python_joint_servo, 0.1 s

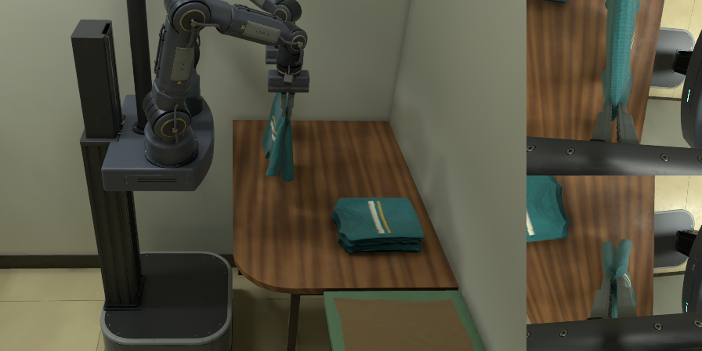R joints -22 13 -3 107 -18 66 -63, 390 -143 334, 1 4 -100, -100 1 -1, 6. L joints -53 27 -24 100 -6 66 122, 389 34 333, -1 -3 -100, -100 1 1, 6. Torso joints 586. Base. Camera 242 -1661 1163, 5 82 -57, 100 -4 3
right.servo_j([-0.377, 0.234, -0.055, 1.867, -0.311, 1.156, -1.101])
right.gripper.move(0.006)
left.servo_j([-0.919, 0.466, -0.427, 1.738, -0.101, 1.145, 2.132])
left.gripper.move(0.006)
torso.move(0.586)
base.move(0.000, 0.000, 0.000)

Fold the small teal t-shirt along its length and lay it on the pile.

right.servo_j([-0.375, 0.235, -0.055, 1.864, -0.313, 1.158, -1.111])
left.servo_j([-0.920, 0.469, -0.427, 1.735, -0.100, 1.147, 2.135])
base.move(0.019, -0.036, 0.000)
